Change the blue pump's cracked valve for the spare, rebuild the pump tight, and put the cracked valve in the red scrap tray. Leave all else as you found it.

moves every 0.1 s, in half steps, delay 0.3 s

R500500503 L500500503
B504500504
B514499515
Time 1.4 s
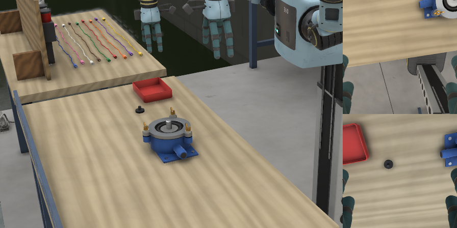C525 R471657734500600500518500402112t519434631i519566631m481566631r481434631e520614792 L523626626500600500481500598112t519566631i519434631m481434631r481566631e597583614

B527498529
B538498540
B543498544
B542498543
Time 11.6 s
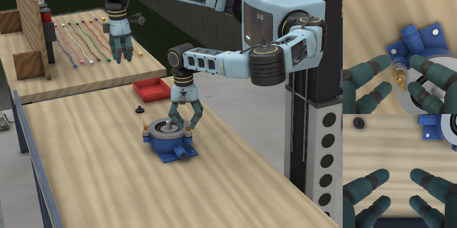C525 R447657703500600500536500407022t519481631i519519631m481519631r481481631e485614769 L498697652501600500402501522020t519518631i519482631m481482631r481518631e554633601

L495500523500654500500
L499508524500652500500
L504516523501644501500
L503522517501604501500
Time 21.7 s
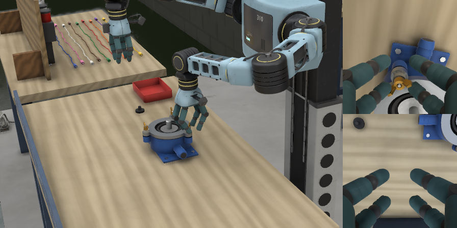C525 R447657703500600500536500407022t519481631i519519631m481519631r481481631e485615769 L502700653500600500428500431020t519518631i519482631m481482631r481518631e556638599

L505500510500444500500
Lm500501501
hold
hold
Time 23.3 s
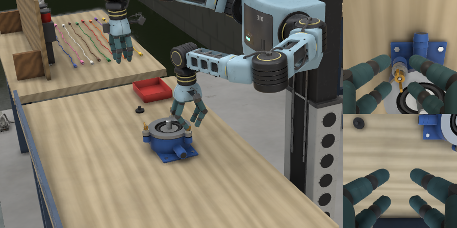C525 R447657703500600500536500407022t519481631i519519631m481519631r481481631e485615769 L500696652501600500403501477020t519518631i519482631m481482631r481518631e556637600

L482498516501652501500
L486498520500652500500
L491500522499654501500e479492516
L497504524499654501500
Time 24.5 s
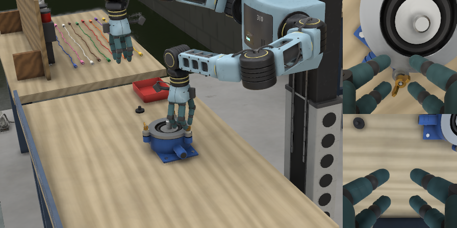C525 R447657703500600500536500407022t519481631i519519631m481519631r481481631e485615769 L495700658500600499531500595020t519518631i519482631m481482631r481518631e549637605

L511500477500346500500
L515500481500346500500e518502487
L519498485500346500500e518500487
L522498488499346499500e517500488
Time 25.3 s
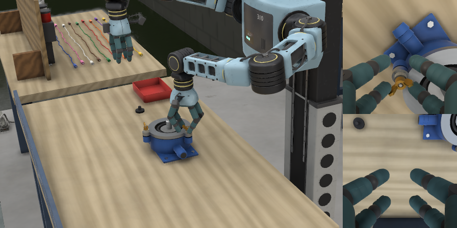C525 R447657703500600500536500407022t519481631i519519631m481519631r481481631e485615769 L498700652500600500401500513020t519518631i519482631m481482631r481518631e555639601

L523498513501348499500
L519498518501348499500
L515498522501346499500
L508494515500398500500m500501500
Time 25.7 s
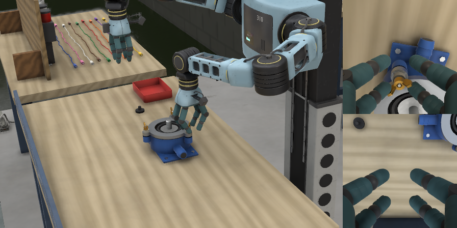C525 R447657703500600500536500407022t519481631i519519631m481519631r481481631e485615769 L502700653500600500428500430020t519518631i519482631m481481631r481518631e556639599

L501488501500492500500
L497482489500580500500
L492478482500630500500r500499500e504482496
L488480483500646500500e497480500
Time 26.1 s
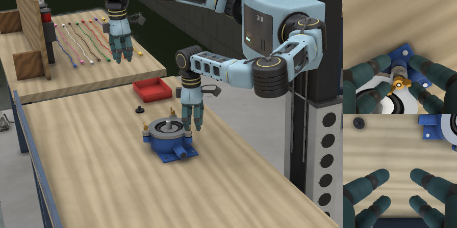C525 R447657703500600500536500407022t519481631i519519631m481519631r481481631e485615769 L504700656500600500484500401020t519518631i519482631m481481631r481519631e556641600

L484486488500648500500
L481492494500650500500
L480494498500650500500
L482498505499650501500
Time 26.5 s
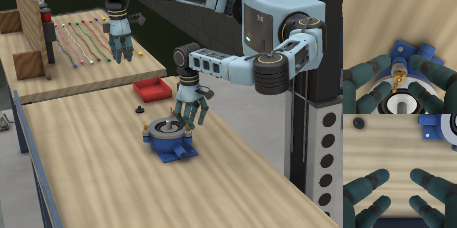C525 R447657703500600500536500407022t519481631i519519631m481519631r481481631e485616769 L502696653500600500417501444020t519518631i519482631m481482631r481518631e556638599

L483498509499650501500
L488500513500650503500e482492513
L489498514501648501500
L495500514501648501500
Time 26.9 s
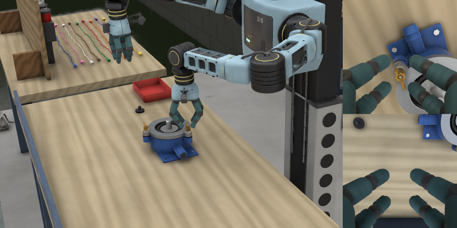C525 R447657703500600500536500407022t519481631i519519631m481519631r481481631e485616769 L498696653501600500401501517020t519518631i519482631m481482631r481518631e555638601

L499500516500648500500
L502500516500650500500
L506498514500650500500
L509498511501650501500
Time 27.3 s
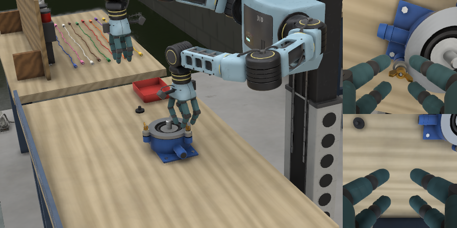C525 R447657703500600500536500407022t519481631i519519631m481519631r481481631e485615769 L496696655500600500459500591020t519518631i519482631m481482631r481518631e552637603

L510498510501650501500
L510504507501648501500e501494499
L510512507500648500500
L509518505500622500500
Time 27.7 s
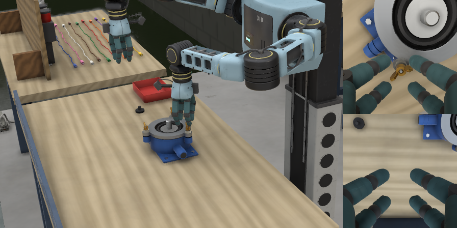C525 R447657703500600500536500407022t519481631i519519631m481519631r481481631e485615769 L497696657500600500534500594020t519518631i519482631m481482631r481518631e551637603

L506522503500578500500
L504520501
hold
hold
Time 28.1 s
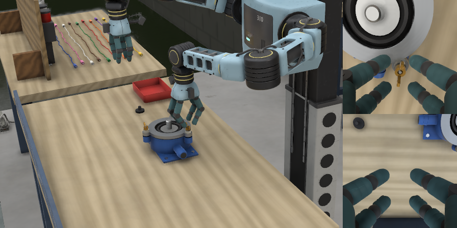C525 R447657703500600500536500407022t519481631i519519631m481519631r481481631e485615769 L498698658500600500593500538020t519518631i519482631m481482631r481518631e551637603

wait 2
Lt500495500i500505500m500506500r500495500
hold
Lt500495500i500505500r500495500
Lt500495500i500505500m500506500r500495500
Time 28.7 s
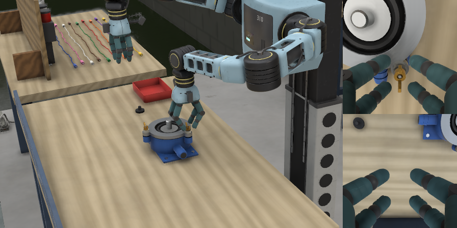C525 R447657703500600500536500407022t519481631i519519631m481519631r481481631e485615769 L498700658500600500594500533020t519518631i519482631m481482631r481518631e551637603

Lt500495500i500505500m500506500r500495500
Lt500495500i500505500m500506500r500495500
Lt500495500i500505500m500506500r500495500
Lt500496500i500505500m500501499r500498500
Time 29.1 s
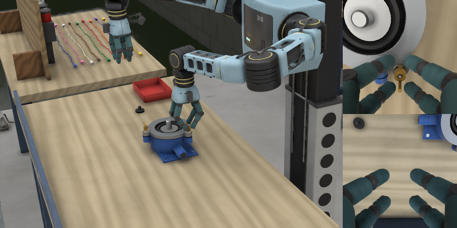C525 R447657703500600500536500407022t519481631i519519631m481519631r481481631e485615769 L498700658500600500594500534007t519511631i519488631m481489631r481512631e551637603

L500500500500474500500t500495497i500509496m500511495r500491496
L497500500500428500500t500484490i500525484m500528483r500474484
L496500499500384500500t500475482i500537470m500540468r500462470
L496498496500360500500t500473481i500538467m500542464r500460466
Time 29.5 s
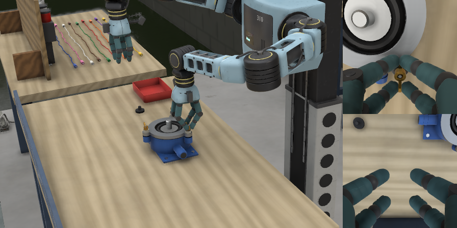C525 R447657703500600500536500407022t519481631i519519631m481519631r481481631e485615769 L498700658500600500594500534000t519506631i519493632m481491632r481509632e551637603

L497498494500352500500m500541464
L498498493500350500500t500475482
L500498494500348500500
L501498493500348500500e500498500
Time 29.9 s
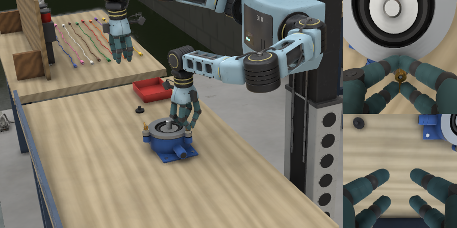C525 R447657703500600500536500407022t519481631i519519631m481519631r481481631e485615769 L498700658500600500564500577000t519504629i519495630m481494631r481507630e551638603

L503498494499348499500
L504498493499350499500
L505498494500350500500
L507498496500350500500
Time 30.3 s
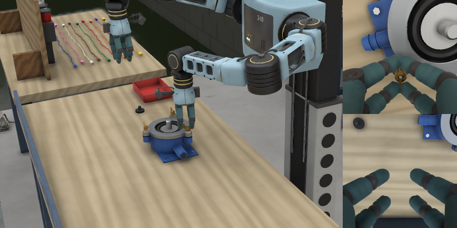C525 R447657703500600500536500407022t519481631i519519631m481519631r481481631e485615769 L498700656500600500471500596000t519504629i519495630m481494631r481507630e552639603

L507498496500350500500
L508498497499350499500
L508498500499348499500
L508498500499348499500
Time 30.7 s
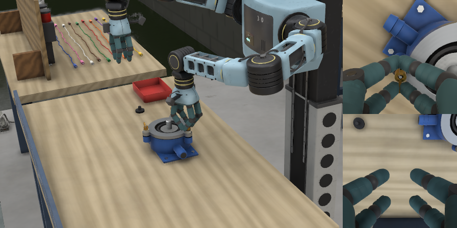C525 R447657703500600500536500407022t519481631i519519631m481519631r481481631e485615769 L498700656500600500413500548000t519504629i519495630m481494631r481507630e553640602

L507498501500348500500
L509498503500350500500
L507496504500376500500e499498501
L506496503500422500500e499496501
